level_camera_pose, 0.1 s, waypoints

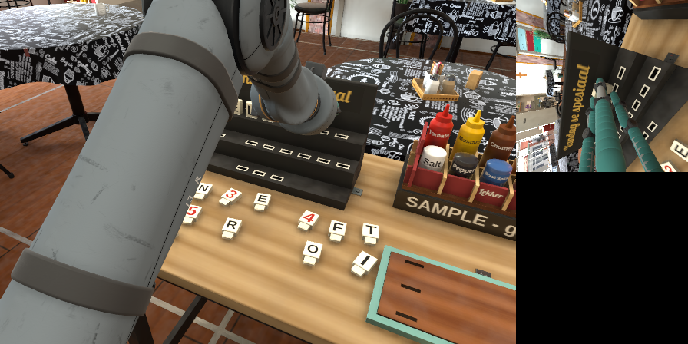R 142 353 704, 35 50 79, 66 47 -59, 35. Base. Camera 511, 0 58 81, 100 -1 0
R535588426535550579566547441035 B500500500

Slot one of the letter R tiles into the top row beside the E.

R535593426535551579566546441027
